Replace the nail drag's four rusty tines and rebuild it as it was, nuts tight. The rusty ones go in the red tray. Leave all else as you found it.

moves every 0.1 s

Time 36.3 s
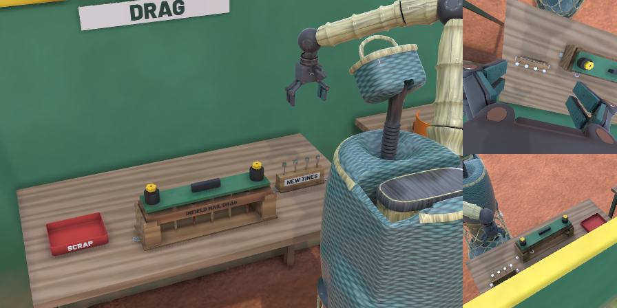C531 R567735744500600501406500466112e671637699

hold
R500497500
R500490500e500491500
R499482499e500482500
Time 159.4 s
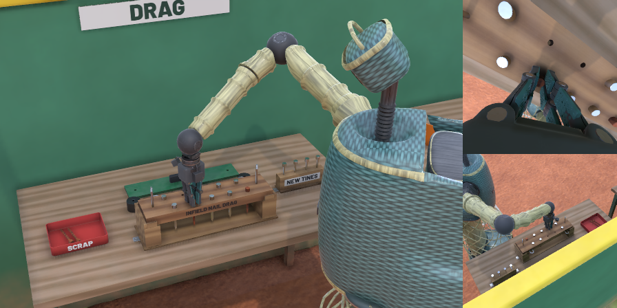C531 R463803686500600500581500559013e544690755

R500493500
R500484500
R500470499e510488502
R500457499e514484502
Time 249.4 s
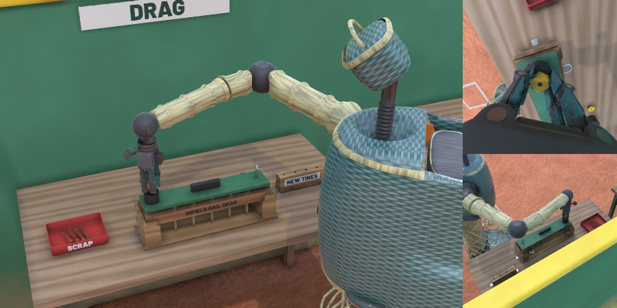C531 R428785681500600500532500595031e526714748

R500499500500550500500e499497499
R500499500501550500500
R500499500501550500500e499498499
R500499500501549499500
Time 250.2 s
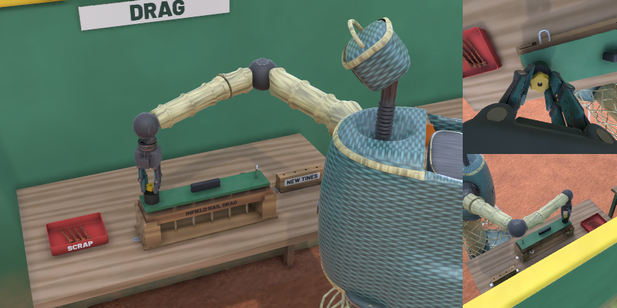C531 R428785681499600500596501473031e527712748

R500499500500549499500e497495497
R500499500500549498500e497496497
R500499500500550498500e498498498
R500499500500550498500
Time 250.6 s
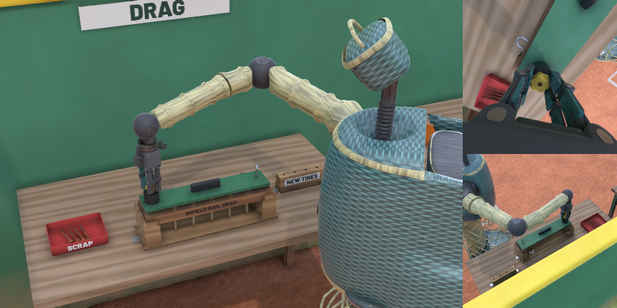C531 R428785681499600500551501414031e527710748

R500499500500549499500e500495499
R500499500500549499500
R500499500500549499500e498497498
R500499499500550499500
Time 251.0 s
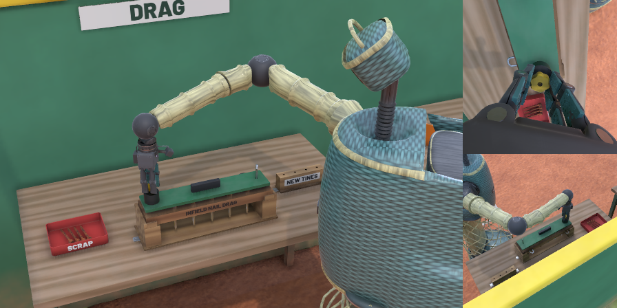C531 R428785681500600501479500402031e526708747

R500499499500550499500e500496499
R500499499500549499500
R500499499500549500500e500496499
R500499499500549500500
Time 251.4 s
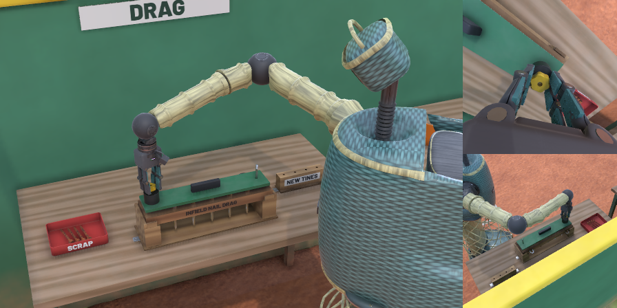C531 R428785682500600500417500444031e526706746

R500499499500550500500e500495499
R500499499500550500500
R500499499500549499500e500495499
R500499499500549499500e500496499
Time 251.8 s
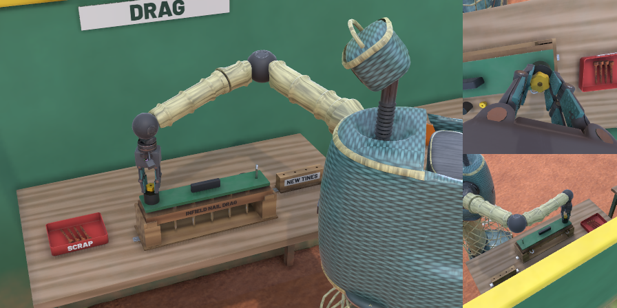C531 R428785682500600500401500516031e526703746

R500499499500543499512
R500499499500524499500e499499499
hold
R500500501500501500500
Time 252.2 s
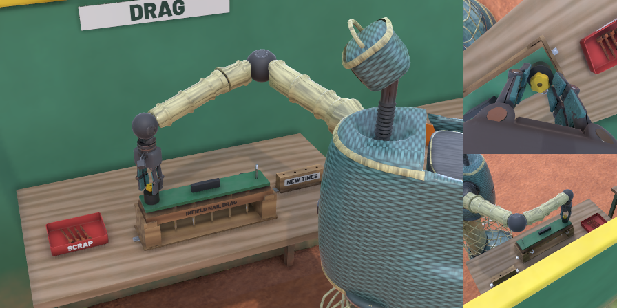C531 R428785681500600500411500546044e526702745

hold
hold
hold
R500500499500479500500
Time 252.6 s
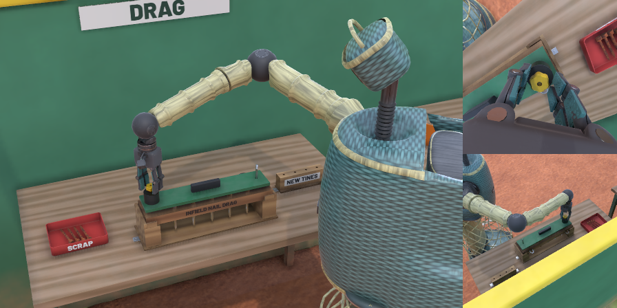C531 R428785681500600500409500542044e526702745

R500500499500458500500e500505501
R500499499500451500500
R501500500500451500500e501506502
R500500500500451500500
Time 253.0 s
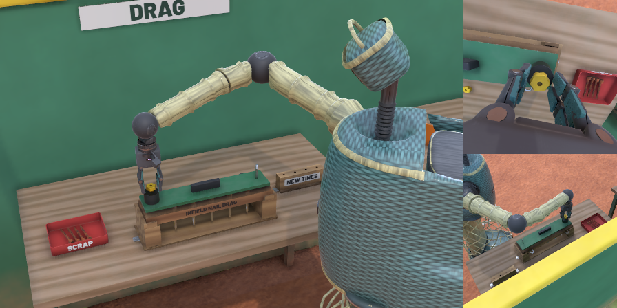C531 R428785681500600500405500469044e526704746

R500500500500451500500e501506502
R500499499499451500500e500509502
R500500499499451500500
R500500499500450501500e500505501
